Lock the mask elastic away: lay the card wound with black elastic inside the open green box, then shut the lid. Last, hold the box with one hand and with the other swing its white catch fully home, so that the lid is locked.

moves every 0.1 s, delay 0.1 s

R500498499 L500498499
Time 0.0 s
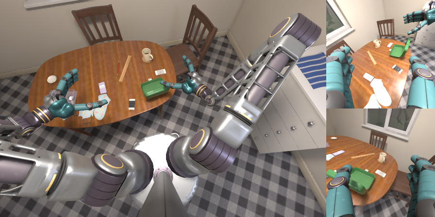C569 R521718403438525574572482567202t500381732i537616735m500616735r463616735e611590349 L389685351553538576574524437202t500620732i537383734m500383734r463383734e366546256

Li500497499r500497499
Li500483493r500483493
L501499499i500472487r500472487
R501499499 Li500463478r500463478
Li500474482r500474482
Li500481485r500481485
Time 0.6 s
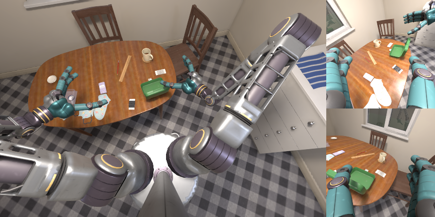C569 R521718403438525574572482567202t500381732i537616735m500616735r463616735e611590349 L389685351553538576574524437202t500619732i537345714m500383734r463345714e366546256

hold
hold
R501498499 L501499499t500499500m500501500
R508498500t500506500i500494500m500494500r500494500 L503502499499499500500t500494500m500506500
R516499502t500511500i500489500m500489500r500489500 L505506500497498500500t500489500m500512500
